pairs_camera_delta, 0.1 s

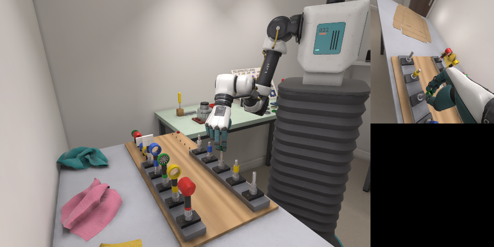R 129 78 741, 4 94 34, -39 32 -86, 9, tips 15 32 124, 25 55 126, 6 58 125, -10 43 56, -22 42 51. Base. Camera 459, -4 -94 -34

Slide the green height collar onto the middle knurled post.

position x=+0 y=+5 z=+2 grip=-9 thumb thumb_x=+2 thumb_y=+15 thumb_z=-5 index index_x=-3 index_y=-9 index_z=-3 middle middle_x=+0 middle_y=-7 middle_z=-3 ring ring_x=+1 ring_y=+0 ring_z=+0 little little_x=+0 little_y=+0 little_z=+0 | base forward=+0 left=+0 turn_left=+0.0
